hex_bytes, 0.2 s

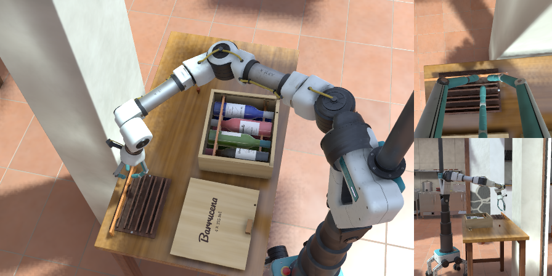R -323 1502 776, -26 97 4, 71 16 68, 25, tips 0 -19 200, 16 10 200, -16 9 200. Base. Camera 1611, -2 85 52, 100 3 0

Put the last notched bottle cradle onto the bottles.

77276D84975A7AAAD0DB4800800800800800800800800800800800800
